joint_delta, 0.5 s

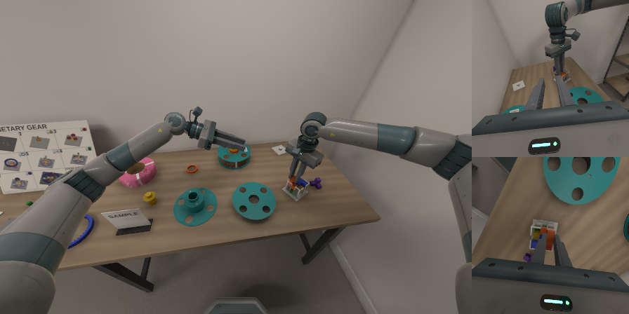R joints 87 46 -93 105 -93 85 -67, 594 -254 82, 0 0 -100, 80 60 0, 19. L joints 64 34 -59 94 -64 53 -49, 645 -24 224, 0 -93 -36, -100 0 0, 30. Torso joints 672. Base. Head 0 41. Camera 140 -1 605, 75 0 -66, 0 -100 0

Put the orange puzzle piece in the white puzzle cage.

R494500499498496495498494 B500500500 E499500
